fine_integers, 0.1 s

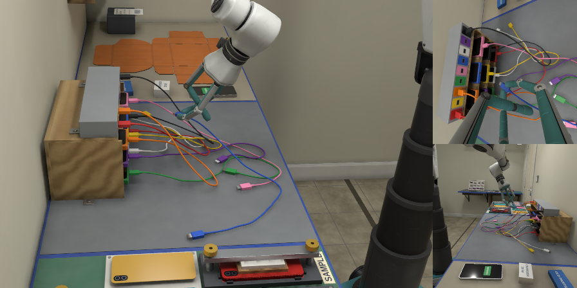R 552 -275 1005, 36 -45 -82, -51 64 -57, 36, tips 0 53 154, 10 1 198, -10 2 198. Base. Camera 1068 762 1596, -44 -74 -50, -87 48 5
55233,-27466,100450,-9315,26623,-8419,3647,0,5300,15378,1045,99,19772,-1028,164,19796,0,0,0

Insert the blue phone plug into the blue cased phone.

56229,-31524,99608,-10503,25951,-8186,2130,0,5305,15378,-360,85,19356,437,83,19257,5,4,0
